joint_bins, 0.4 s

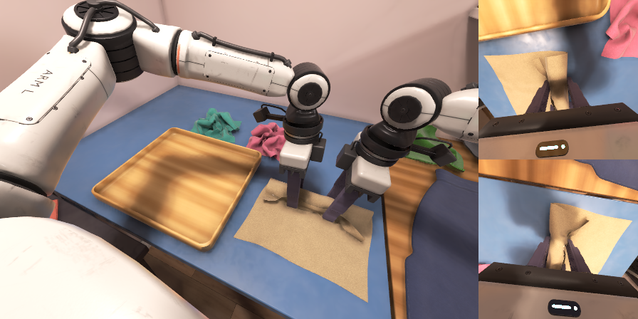R joints 105 13 -105 84 110 -74 -31, 475 6 16, -2 12 -99, -99 -13 0, 44. L joints 109 29 -110 98 108 -71 -20, 466 88 15, 1 -12 -99, 99 12 0, 44. Torso joints 201. Base. Head 32 42. Camera 140 44 397, 63 39 -67, 53 -85 0

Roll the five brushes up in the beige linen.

128 128 128 128 128 128 128 82 128 128 128 128 128 128 128 83 128 128 128 128 128 128
